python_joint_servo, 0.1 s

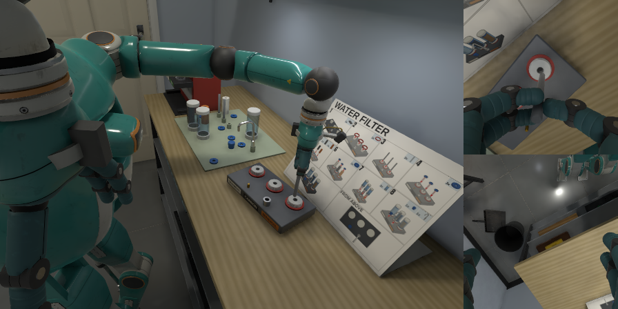R joints 101 109 -51 132 129 -104 -35, 260 -319 350, 0 0 -100, 0 100 0, 126, tips 0 -75 146, 12 74 147, -12 74 147. L joints 94 34 -65 65 -95 94 -56, 579 85 154, 0 0 -100, -26 -97 0, 0, tips 0 10 129, 12 -5 130, -12 -7 131. Torso joints 468. Base. Camera 398 -478 571, -1 83 -56, 100 4 5
right.servo_j([1.766, 1.900, -0.891, 2.301, 2.248, -1.818, -0.615])
right.gripper.move(0.126)
right.move_thumb(0.000, -0.075, 0.146)
right.move_index(0.012, 0.074, 0.147)
right.move_middle(-0.012, 0.074, 0.147)
left.servo_j([1.643, 0.596, -1.130, 1.126, -1.667, 1.649, -0.974])
left.gripper.move(0.000)
left.move_thumb(0.000, 0.010, 0.129)
left.move_index(0.012, -0.005, 0.130)
left.move_middle(-0.012, -0.007, 0.131)
torso.move(0.468)
base.move(0.000, 0.000, 0.000)

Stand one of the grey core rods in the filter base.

left.servo_j([1.639, 0.592, -1.133, 1.113, -1.671, 1.641, -0.985])
left.move_thumb(0.000, 0.008, 0.129)
left.move_middle(-0.012, -0.005, 0.130)
